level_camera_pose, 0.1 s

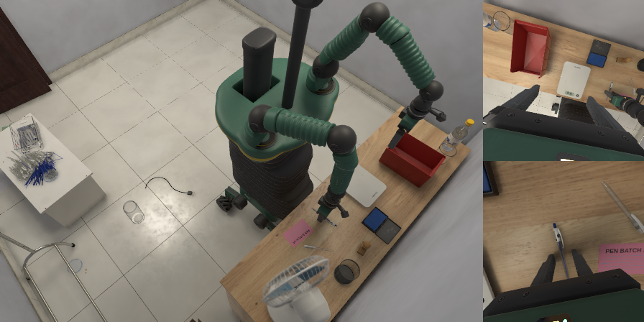R 367 1426 575, 0 100 0, -66 0 -75, 40. L 632 1079 775, 0 100 0, -70 0 -72, 110. Base. Camera 1918, -1 85 52, 100 1 0
R592857394500600500434500425040 L658770444500600500430500428110 B500500500

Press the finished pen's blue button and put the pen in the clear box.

hold
